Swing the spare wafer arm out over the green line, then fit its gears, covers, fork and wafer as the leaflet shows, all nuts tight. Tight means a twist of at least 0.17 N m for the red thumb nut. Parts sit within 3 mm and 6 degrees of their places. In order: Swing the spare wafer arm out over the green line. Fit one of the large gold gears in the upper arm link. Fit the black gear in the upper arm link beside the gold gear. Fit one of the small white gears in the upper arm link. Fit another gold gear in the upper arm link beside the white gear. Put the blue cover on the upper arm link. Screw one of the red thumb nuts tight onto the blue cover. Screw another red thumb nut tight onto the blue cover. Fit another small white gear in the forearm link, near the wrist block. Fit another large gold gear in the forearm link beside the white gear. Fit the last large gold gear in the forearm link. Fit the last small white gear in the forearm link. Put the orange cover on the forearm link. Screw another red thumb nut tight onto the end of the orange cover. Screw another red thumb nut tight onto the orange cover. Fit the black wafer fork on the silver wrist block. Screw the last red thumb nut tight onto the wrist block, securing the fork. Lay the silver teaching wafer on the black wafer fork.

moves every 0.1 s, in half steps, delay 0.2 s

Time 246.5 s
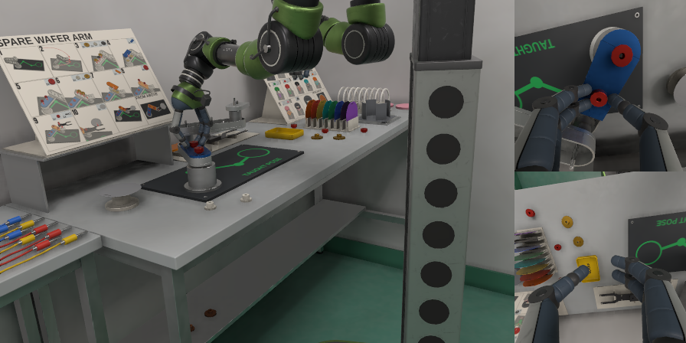C517 R538543643500600500440500420032t500475645i512524647m488524647e573517562 L457572555500600501435501424022t500520645i512480647m488481646e516511497

hold
hold
Li500501500
hold
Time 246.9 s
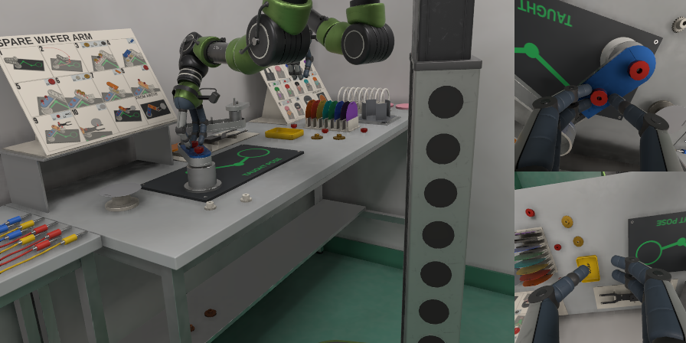C517 R537543643500600500440500420032t500475645i512524647m488524647e573517562 L457572554500600500461500408023t500520645i512480647m488480647e513509500

Lt500497500i500504500m500504500
Lt500496500i500505500m500505500
Li500505500
Lt500501501i500501500m500505500
